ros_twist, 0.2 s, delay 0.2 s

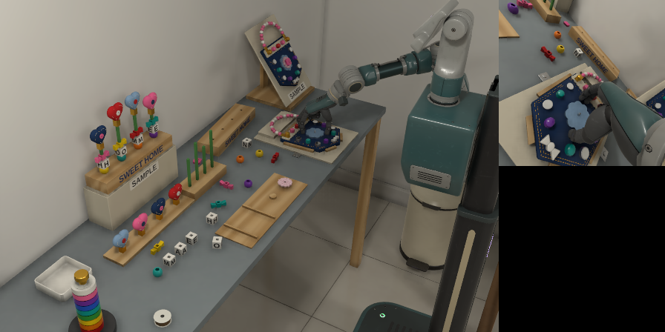R 485 -261 37, 0 0 -100, 96 29 0, 66, tips 15 7 125, 24 87 126, 6 87 125, -10 42 59, -22 41 53. Base. Camera -147 1460 1155, 38 -73 -57, -89 -46 0

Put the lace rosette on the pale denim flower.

twist: {linear: {x: 0.000, y: 0.001, z: 0.058}, angular: {x: 0.00, y: 0.00, z: 0.00}}
gripper: {position: 0.067}
thumb: {thumb_x: 0.000, thumb_y: 0.000, thumb_z: 0.000}
index: {index_x: 0.000, index_y: 0.000, index_z: 0.000}
middle: {middle_x: 0.000, middle_y: 0.000, middle_z: 0.000}
ring: {ring_x: 0.001, ring_y: 0.001, ring_z: 0.004}
little: {little_x: -0.002, little_y: 0.002, little_z: 0.008}
cmd_vel: {linear: {x: 0.000, y: 0.000}, angular: {z: 0.00}}
